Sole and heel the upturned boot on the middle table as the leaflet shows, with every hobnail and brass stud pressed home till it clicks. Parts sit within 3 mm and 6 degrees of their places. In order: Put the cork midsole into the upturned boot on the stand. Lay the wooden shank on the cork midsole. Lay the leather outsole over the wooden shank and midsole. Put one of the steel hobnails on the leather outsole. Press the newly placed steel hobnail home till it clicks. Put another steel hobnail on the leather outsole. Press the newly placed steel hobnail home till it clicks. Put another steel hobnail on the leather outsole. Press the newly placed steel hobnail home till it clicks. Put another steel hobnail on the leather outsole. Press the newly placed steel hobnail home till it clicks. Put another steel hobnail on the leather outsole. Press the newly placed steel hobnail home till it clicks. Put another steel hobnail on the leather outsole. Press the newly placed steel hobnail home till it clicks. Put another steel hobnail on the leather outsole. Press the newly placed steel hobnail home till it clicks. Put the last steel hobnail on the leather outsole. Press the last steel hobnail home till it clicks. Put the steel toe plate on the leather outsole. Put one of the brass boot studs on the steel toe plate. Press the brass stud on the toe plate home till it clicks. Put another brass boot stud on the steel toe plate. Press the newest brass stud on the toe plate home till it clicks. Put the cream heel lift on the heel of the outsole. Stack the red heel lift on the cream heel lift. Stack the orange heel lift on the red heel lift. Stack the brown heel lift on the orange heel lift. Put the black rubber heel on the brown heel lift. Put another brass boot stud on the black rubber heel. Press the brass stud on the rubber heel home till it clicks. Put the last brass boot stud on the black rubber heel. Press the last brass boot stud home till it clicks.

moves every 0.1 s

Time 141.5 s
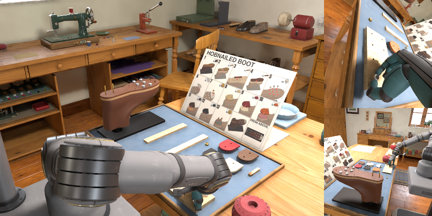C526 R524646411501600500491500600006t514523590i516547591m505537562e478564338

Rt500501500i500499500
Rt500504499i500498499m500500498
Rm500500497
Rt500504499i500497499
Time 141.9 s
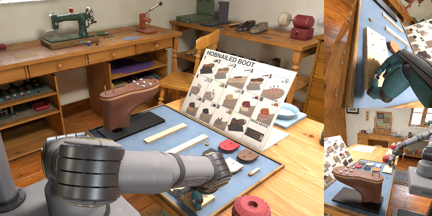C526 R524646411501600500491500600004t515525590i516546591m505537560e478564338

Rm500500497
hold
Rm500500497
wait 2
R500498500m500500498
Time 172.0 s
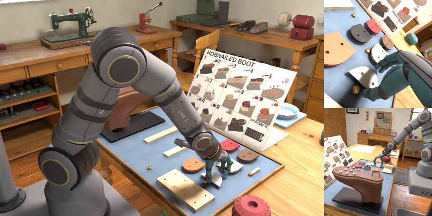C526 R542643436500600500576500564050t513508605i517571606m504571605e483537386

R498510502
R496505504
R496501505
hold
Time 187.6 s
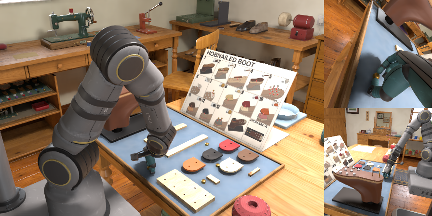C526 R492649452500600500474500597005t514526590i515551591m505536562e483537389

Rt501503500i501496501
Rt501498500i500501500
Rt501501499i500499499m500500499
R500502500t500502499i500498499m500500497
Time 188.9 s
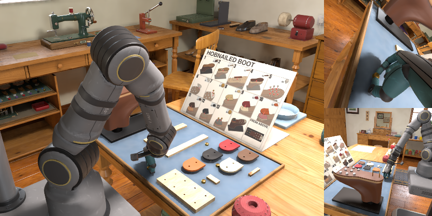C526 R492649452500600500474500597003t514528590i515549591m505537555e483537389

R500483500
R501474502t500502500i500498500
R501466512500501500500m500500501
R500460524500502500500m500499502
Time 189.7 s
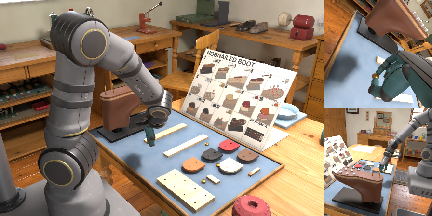C526 R491630465501600499478501597003t514527590i515549592m505537557e464530395

R500452560501505501500i501496498
R500452560501505500500t501504499m500500499
R500452560501506500500m500500498
R500453561501506500500
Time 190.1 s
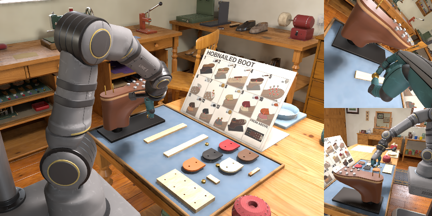C526 R491615483500600499482501598002t515528591i516549591m505537556e466531398

R500455562501506500500t500504498
R500459564501506500500t500503499i500497499
R500468567501506500500
R500477571501507500500
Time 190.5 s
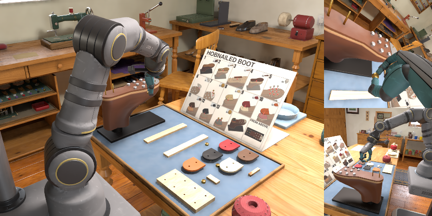C526 R491602502500600499488501599002t514528591i515549592m505537555e472534405

R499488574501507500500t501504498i501496498
R499495576501507500500
R499501575500506499500m500500499
R499504572501506499500
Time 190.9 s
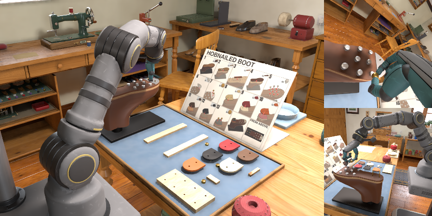C526 R490599525500600499495501600002t515528590i516549592m505537555e478544423

R499508558501505499500
R499510542501504499500
R500509524
hold
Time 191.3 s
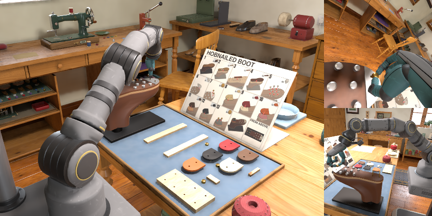C526 R490602540500600499499501600002t515528590i516549592m505537554e476557438

Rt500502499i500497498m500500501
Ri500497499
Rm500500502
Rm500500502
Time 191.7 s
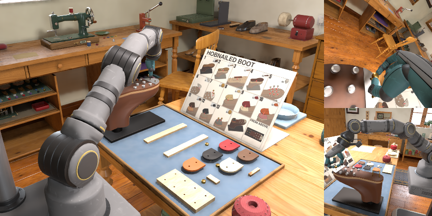C526 R490602541501600500500500600002t515528590i515549592m505537555e476558439

hold
R501502499
R502504499
R502507500
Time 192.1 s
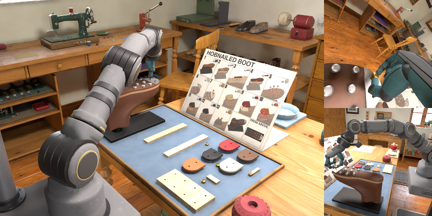C526 R490603541501600500500500600002t515528590i515549592m505537556e476558439

R502507500t500502500i500498499
R501506500t500501500i500499500
R501503499t500499500i500501500
Rt500499500
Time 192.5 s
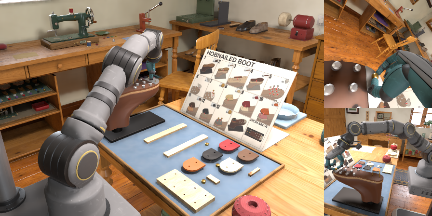C526 R490605542501600500500500600004t514526591i515549592m505537556e476559439

Rt500498500i500502500
Rt500497500i499503500
Rt500496501i499504500
Rt500498500i499504500m500500501
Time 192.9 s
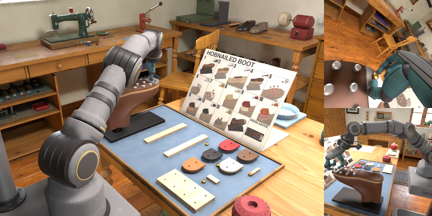C526 R490605542501600500500500600009t514523591i515553592m505537557e476558439

Rt500500499m500500503
Rt500501499m500500504
Rm500500504
hold
hold
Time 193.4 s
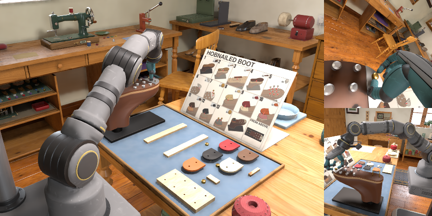C526 R490605542501600500500500600009t514524590i514555592m505537561e476558439

R500494499m500500501
R499489498t501502500i501497499
R499489498t501505500i501494499m500500501
R499492498i501495500
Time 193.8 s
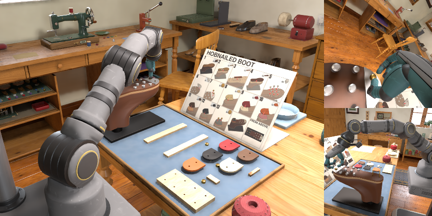C526 R490603541501600500500500600005t515527590i515551591m505537562e476558438

Rt500503500i500495500
Ri500495500
Rt500501500i501495500
Rt500502500i501495500
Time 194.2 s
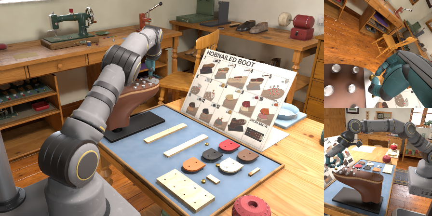C526 R490602541501600500500500600000t515529590i516546592m505537562e476558438

Rt500503500i501496500
Rt500504500
Rt500504500
Rt500504500
R501502499t500504500
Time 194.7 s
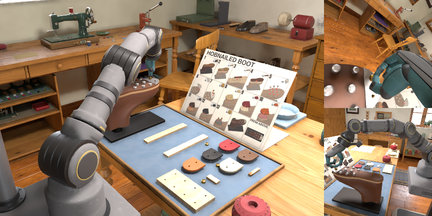C526 R490602541501600500500500600000t515533591i516543592m505537562e476558438

R501505499t500501499i500498499
R501507499t500502498i500496498m500500498
R501508500m500500497
R501510500t500503498
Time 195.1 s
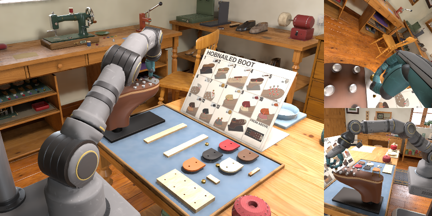C526 R490603541501600500500500600000t515533590i516542591m505537560e476558438

R501511499i501496498m500500497
R501511499t501504499
Rm500500497
hold
Rm500500497
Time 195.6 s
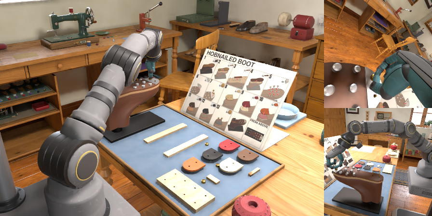C526 R490604541501600501500499600000t515533589i517542590m505537556e476558438

hold
hold
R500498499
R503488497500501500500i500497500
R513483486500503500500t500499500i499501500m500500501
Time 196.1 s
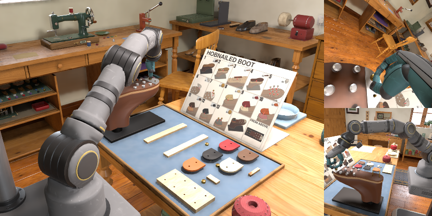C526 R490603541501600500500500600000t515533590i517542591m505537555e476558438

R526481472501506500500t500493501i499509501m500500505
R539486458500509500500t500488501i498515501
R548494450500511500500t499489501m500500502
R552503446499512501500m500500504
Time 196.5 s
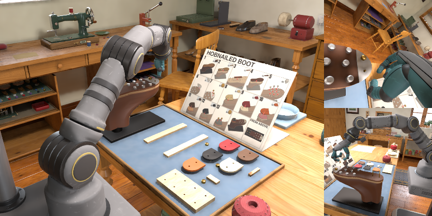C526 R501599530501600501509499600011t514523591i515556592m505537559e478550429

R552512445499513501500
R550524447499512501500
R546534450499511500500
R544542453499510500500
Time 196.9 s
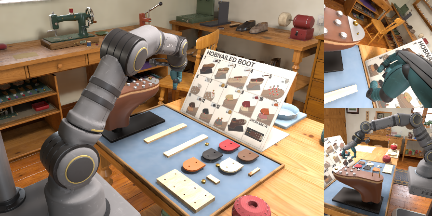C526 R516606514500600500521500598013t514521591i515557592m505537562e481544419

R542547455499510500500
R541549455500510500500
R541550456500510500500
R540550456500510500500
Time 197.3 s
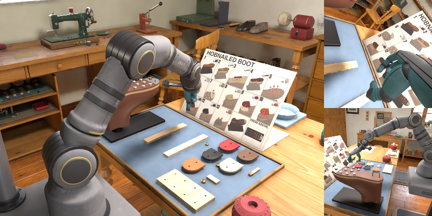C526 R528621501500600500531500595013t514521591i515557592m505537562e485543413

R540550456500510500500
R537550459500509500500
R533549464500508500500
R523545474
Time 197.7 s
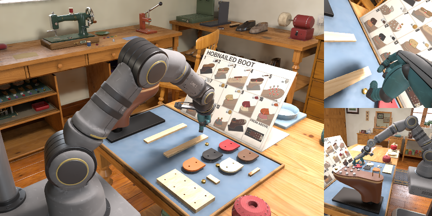C526 R539636489500600500540500592013t514521591i515557592m505537562e492547410

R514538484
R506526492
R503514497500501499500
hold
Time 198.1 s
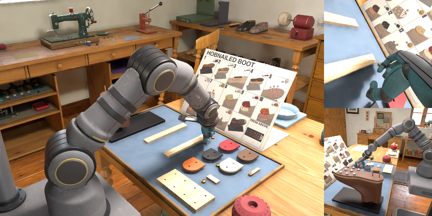C526 R542644486500600500542500591013t514521591i515557592m505537562e497551409

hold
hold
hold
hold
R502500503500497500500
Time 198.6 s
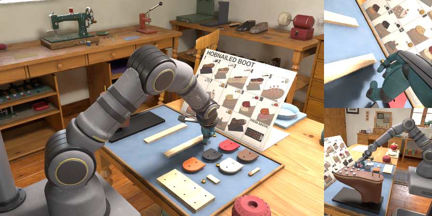C526 R542644486501600500542500591013t514521591i515557592m505537562e496551410

R504500506500493500500
R506500509500489501500
R507499511500486500500
R508499512500485500500
